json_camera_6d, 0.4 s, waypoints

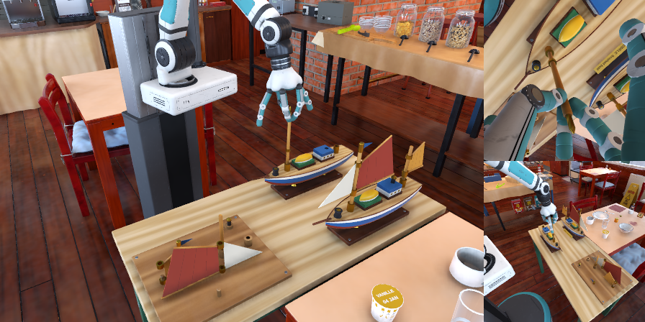R 146 -137 1088, 20 90 38, 35 29 -89, 4, tips 0 -9 146, 89 -29 145, 6 9 146, -6 8 147, -89 -29 145. Base. Camera 713, -2 -86 -51
{"arm": {"position": [0.146, -0.137, 1.088], "rotation": [0.916, -0.309, 0.258, 0.350, 0.295, -0.889], "gripper": 0.004, "thumb": [0.000, -0.009, 0.146], "index": [0.089, -0.029, 0.145], "middle": [0.006, 0.009, 0.146], "ring": [-0.006, 0.008, 0.147], "little": [-0.089, -0.029, 0.145]}, "base": [0.000, 0.000, 0.000]}

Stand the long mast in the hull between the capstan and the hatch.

{"arm": {"position": [0.146, -0.129, 1.092], "rotation": [0.916, -0.309, 0.257, 0.349, 0.294, -0.890], "gripper": 0.002, "thumb": [0.000, 0.011, 0.132], "index": [0.089, -0.028, 0.145], "middle": [-0.005, -0.005, 0.135], "ring": [0.006, -0.008, 0.134], "little": [-0.089, -0.029, 0.145]}, "base": [0.000, 0.000, 0.000]}
